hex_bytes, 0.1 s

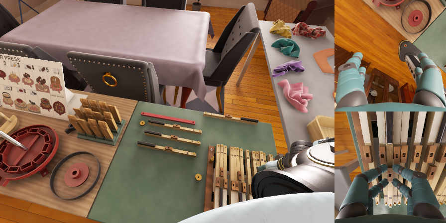R 380 659 178, 0 100 -1, -98 0 22, 7, tips 18 -12 130, 19 12 130, -19 10 131, -19 -11 130. L -489 358 19, 0 100 0, 91 0 41, 112, tips 19 66 131, 19 -66 131, -19 -66 131, -19 66 131. Base. Camera 729, 0 79 61, 100 0 0

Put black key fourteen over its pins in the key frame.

7FB7FB815800800800FFF800800800800800800800800800800800800800800800800800800000800800800800800800800800800800800800800800800
